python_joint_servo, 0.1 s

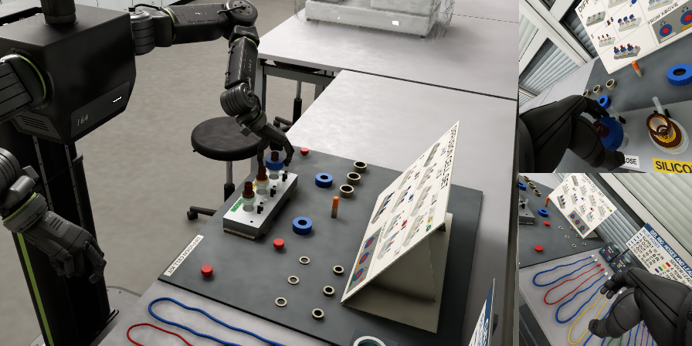R joints 120 112 -114 136 78 -63 11, 362 -370 1026, 0 0 -100, 97 26 0, 42, tips 13 12 105, 20 66 105, 5 67 105, -8 33 55, -18 33 50. L joints 89 65 -119 130 33 -79 113, 430 280 895, -1 -2 -100, -84 -55 1, 55, tips 13 -5 104, 20 -73 105, 5 -73 105, -9 -34 55, -18 -32 50. Torso joints 749. Base. Camera 858 -802 1602, -33 77 -54, 91 41 3
right.servo_j([2.088, 1.953, -1.994, 2.366, 1.360, -1.107, 0.200])
right.gripper.move(0.042)
right.move_thumb(0.013, 0.012, 0.105)
right.move_index(0.020, 0.066, 0.105)
right.move_middle(0.005, 0.067, 0.105)
right.move_ring(-0.008, 0.033, 0.055)
right.move_little(-0.018, 0.033, 0.050)
left.servo_j([1.557, 1.138, -2.082, 2.269, 0.579, -1.372, 1.978])
left.gripper.move(0.055)
left.move_thumb(0.013, -0.005, 0.104)
left.move_index(0.020, -0.073, 0.105)
left.move_middle(0.005, -0.073, 0.105)
left.move_ring(-0.009, -0.034, 0.055)
left.move_little(-0.018, -0.032, 0.050)
torso.move(0.749)
base.move(0.000, 0.000, 0.000)

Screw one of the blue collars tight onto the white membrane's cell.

right.servo_j([2.083, 1.952, -1.990, 2.364, 1.363, -1.104, 0.199])
right.move_thumb(0.013, 0.013, 0.105)
right.move_middle(0.005, 0.068, 0.105)
right.move_ring(-0.008, 0.033, 0.054)
right.move_little(-0.017, 0.033, 0.050)
left.servo_j([1.815, 0.914, -2.379, 2.215, 0.787, -1.399, 2.368])
left.move_thumb(0.013, -0.006, 0.104)
